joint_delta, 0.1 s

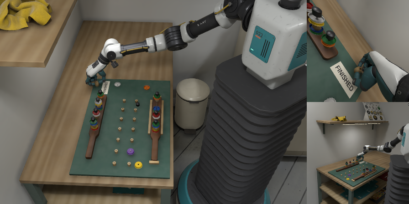R joints 23 41 51 50 -47 -21, 478 -602 21, 0 -1 -100, 99 -16 0, 8, tips 17 30 105, 18 62 107, 7 44 72, -10 40 64, -21 39 58. Torso joints 441. Base. Camera 837 522 1048, -37 -60 -71, -85 53 0

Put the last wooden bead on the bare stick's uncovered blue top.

R498501503499499502492t500504499i501494498m500500497r500500497l501501498
